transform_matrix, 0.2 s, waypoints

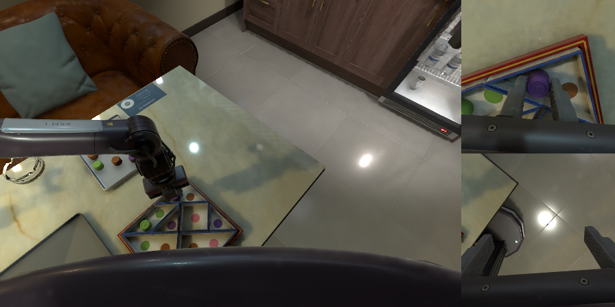R 457 -438 484, 1 0 -100, 0 -100 0, 110. L 373 167 38, -1 0 -100, 36 -93 0, 28. Base. Camera 124 -2 695, 52 -1 -86, -2 -100 0
right matrix: 1.000 0.002 0.005 0.457 0.002 -1.000 -0.003 -0.438 0.005 0.003 -1.000 0.484; gripper: 0.110
left matrix: 0.933 0.359 -0.006 0.373 0.359 -0.933 -0.003 0.167 -0.007 0.000 -1.000 0.038; gripper: 0.028
base: 0.000 0.000 0.000

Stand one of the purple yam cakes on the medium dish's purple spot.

left matrix: 0.934 0.358 -0.007 0.374 0.358 -0.934 -0.002 0.166 -0.007 -0.001 -1.000 0.037; gripper: 0.031
